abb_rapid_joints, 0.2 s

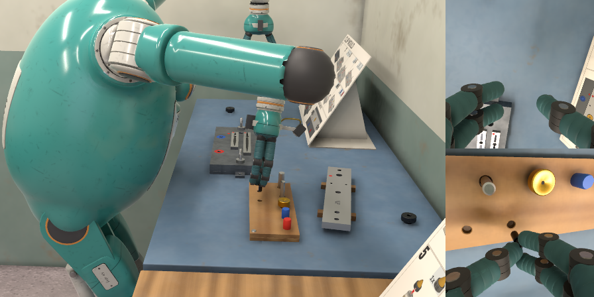R joints 88 65 -78 132 -89 96 9, 301 -216 67, -20 -24 -95, -18 -94 28, 0, tips 0 -6 145, 12 7 147, -12 3 146. L joints 104 92 -80 106 -76 87 29, 456 359 203, 1 0 -100, 99 -15 1, 30, tips 0 24 145, 12 -22 147, -12 -22 147. Torso joints 446. Base. Camera -16 -1275 533, 21 92 -34, 98 -21 2
T_ROB_R: MoveAbsJ [88.0,65.4,-77.6,132.3,-88.5,95.5,8.6], vmax, fine, tool0;
T_ROB_R: g_MoveTo 0.0;
T_ROB_R: Set_thumb [0.0,-6.1,145.2];
T_ROB_R: Set_index [11.5,6.8,146.5];
T_ROB_R: Set_middle [-11.5,3.2,146.1];
T_ROB_L: MoveAbsJ [104.3,92.0,-80.1,106.2,-75.7,87.3,28.6], vmax, fine, tool0;
T_ROB_L: g_MoveTo 29.6;
T_ROB_L: Set_thumb [0.0,24.4,145.4];
T_ROB_L: Set_index [11.5,-22.4,146.8];
T_ROB_L: Set_middle [-11.5,-22.4,146.8];
Set_torso [445.8];
Set_base [0.0,0.0,0.0];

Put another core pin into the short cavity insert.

T_ROB_R: MoveAbsJ [93.4,60.3,-74.3,132.5,-84.0,97.9,2.8], vmax, fine, tool0;
T_ROB_R: Set_thumb [0.0,-3.4,143.9];
T_ROB_R: Set_index [11.5,4.6,145.0];
T_ROB_R: Set_middle [-11.5,1.4,145.1];
T_ROB_L: MoveAbsJ [104.1,91.9,-80.2,106.1,-75.7,87.2,28.5], vmax, fine, tool0;
T_ROB_L: g_MoveTo 30.0;
T_ROB_L: Set_thumb [0.0,24.0,146.0];
T_ROB_L: Set_index [11.5,-23.2,146.9];
T_ROB_L: Set_middle [-11.5,-23.2,146.9];
Set_base [-0.1,0.2,0.0];
